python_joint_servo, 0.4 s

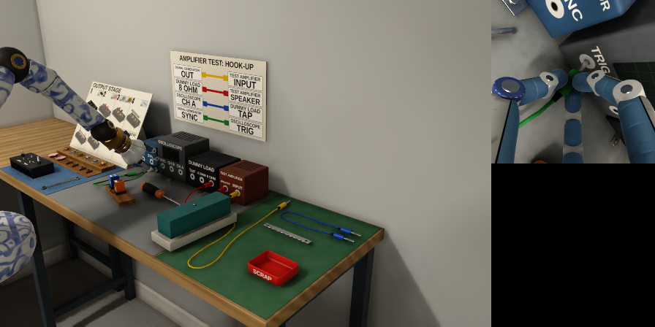R joints -44 46 -25 100 -26 -9 107, 668 257 52, 70 19 -69, 55 -75 36, 9, tips 0 -15 146, 7 4 144, -13 7 147. Torso joints 532. Base. Camera 110 -1204 631, 51 79 -35, 84 -55 -1
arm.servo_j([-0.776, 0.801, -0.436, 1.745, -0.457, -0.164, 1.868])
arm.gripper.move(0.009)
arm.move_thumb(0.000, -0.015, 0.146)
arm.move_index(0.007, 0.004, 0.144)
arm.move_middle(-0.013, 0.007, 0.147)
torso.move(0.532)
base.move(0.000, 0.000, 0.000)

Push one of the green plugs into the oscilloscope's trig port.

arm.servo_j([-0.764, 0.806, -0.424, 1.727, -0.463, -0.154, 1.868])
arm.gripper.move(0.000)
arm.move_thumb(0.000, -0.011, 0.144)
arm.move_middle(-0.009, 0.002, 0.145)
